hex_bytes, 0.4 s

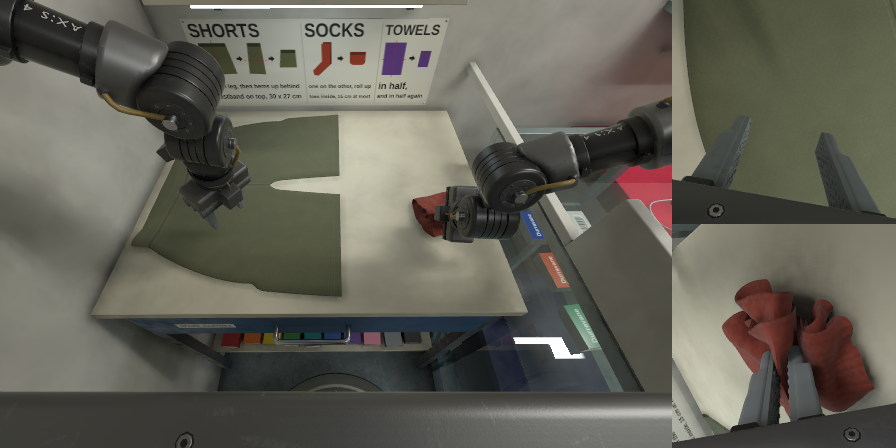R 255 529 412, 4 76 65, -4 65 -76, 9. L -226 458 356, -17 98 12, 59 0 81, 56. Base. Head 0 54. Camera 703, 0 81 58, 100 0 0

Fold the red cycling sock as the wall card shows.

8068857CB800800800F3F8008008008008008007E8800800800800800
